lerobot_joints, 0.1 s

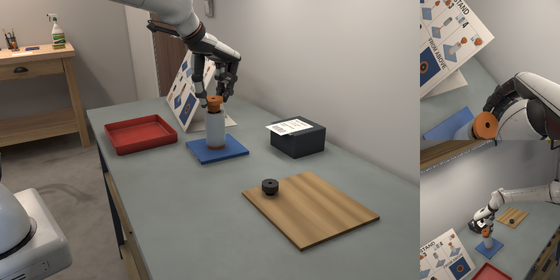R joints 8 6 102 3 44 -34, 664 -25 988, 0 0 -100, 99 12 0, 47, tips 22 30 177, 33 99 178, 9 99 178, -14 61 80, -31 59 72. Torso joints 396. Base. Camera 88 -764 1271, 55 73 -41, 78 -62 -6
{"j1.pos": 7.5, "j2.pos": 5.6, "j3.pos": 101.6, "j4.pos": 3.0, "j5.pos": 43.6, "j6.pos": -34.5, "grip.pos": 35, "thumb_x.pos": 21.6, "thumb_y.pos": 30.3, "thumb_z.pos": 177.1, "index_x.pos": 33.3, "index_y.pos": 99.2, "index_z.pos": 177.7, "middle_x.pos": 8.7, "middle_y.pos": 98.8, "middle_z.pos": 177.6, "ring_x.pos": -14.1, "ring_y.pos": 61.1, "ring_z.pos": 79.8, "little_x.pos": -31.2, "little_y.pos": 59.2, "little_z.pos": 72.4, "t1.pos": 395.9, "forward.pos": 0.0, "left.pos": 0.0, "turn_left.pos": 0.0}

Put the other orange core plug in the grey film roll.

{"j1.pos": 7.6, "j2.pos": 6.0, "j3.pos": 102.7, "j4.pos": 4.0, "j5.pos": 41.8, "j6.pos": -34.7, "grip.pos": 24, "thumb_x.pos": 21.6, "thumb_y.pos": 36.9, "thumb_z.pos": 176.0, "index_x.pos": 32.8, "index_y.pos": 95.9, "index_z.pos": 177.4, "middle_x.pos": 8.6, "middle_y.pos": 94.5, "middle_z.pos": 176.7, "ring_x.pos": -14.5, "ring_y.pos": 60.8, "ring_z.pos": 79.8, "little_x.pos": -30.6, "little_y.pos": 59.2, "little_z.pos": 72.3, "t1.pos": 395.9, "forward.pos": 0.0, "left.pos": 0.0, "turn_left.pos": 0.0}
